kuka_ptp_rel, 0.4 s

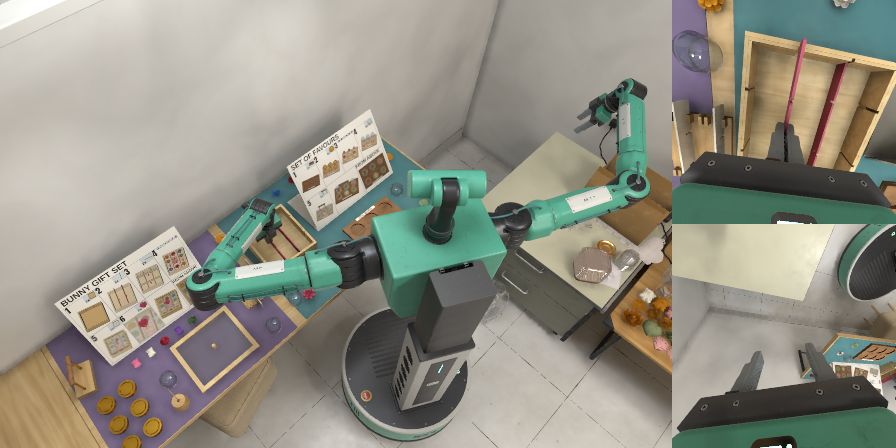R joints 87 89 -74 64 -69 95 106, 475 -751 281, 28 36 -89, -79 61 0, 62. L joints 60 88 -79 122 76 -73 61, 415 461 65, 5 2 -100, 42 -91 0, 2. Torso joints 651. Base. Camera -562 411 1630, 53 -11 -84, -24 -97 -2

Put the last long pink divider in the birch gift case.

L: PTP_REL {A1 -0.50, A2 -0.09, A3 -0.31, A4 -0.03, A5 -0.53, A6 0.63, A7 0.23}
L: GRIP(0.2)
